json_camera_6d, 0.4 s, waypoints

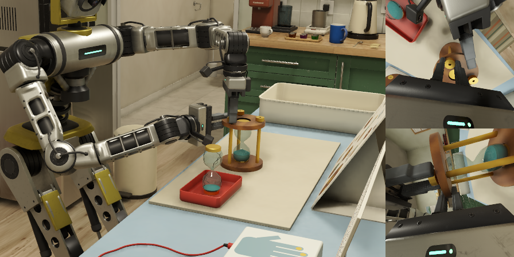R 96 -26 1849, 79 -16 59, -3 96 29, 12. L 110 -32 1795, -3 95 30, -9 -30 95, 23. Base. Camera 1451, 3 -96 -29
{"right": {"position": [0.096, -0.026, 1.849], "rotation": [0.613, 0.248, -0.750, -0.029, 0.956, 0.292], "gripper": 0.012}, "left": {"position": [0.110, -0.032, 1.795], "rotation": [-0.995, -0.006, -0.097, -0.091, -0.298, 0.950], "gripper": 0.023}, "base": [0.000, 0.000, 0.000]}

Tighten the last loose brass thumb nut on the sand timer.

{"right": {"position": [0.096, -0.026, 1.848], "rotation": [0.616, 0.248, -0.747, -0.030, 0.956, 0.292], "gripper": 0.000}, "left": {"position": [0.110, -0.032, 1.795], "rotation": [-0.671, -0.239, 0.702, 0.741, -0.177, 0.648], "gripper": 0.000}, "base": [0.000, 0.000, 0.000]}
